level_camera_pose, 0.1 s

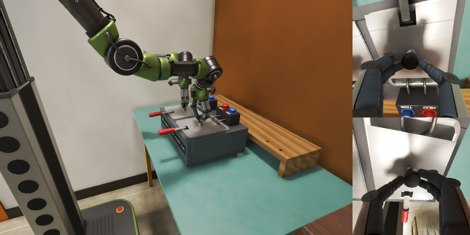R 102 372 788, 4 100 -8, 54 -8 -84, 24, tips 0 -21 144, 12 20 146, -12 20 146. L 33 372 976, 0 100 -10, -11 10 99, 24, tips 0 20 145, 12 -21 146, -12 -20 146. Base. Camera 1321, -1 43 90, 100 3 0
R525593447504600492554492416024t500500500i500500500m500500500 L508593494500600490489510599024t500500500i500500500m500500500 B500500500

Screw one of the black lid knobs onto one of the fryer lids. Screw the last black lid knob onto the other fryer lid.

R526593447499600491494491401009t500519493i500485494m500485494 L509593494495600492551509586009t500482493i500516494m500516494
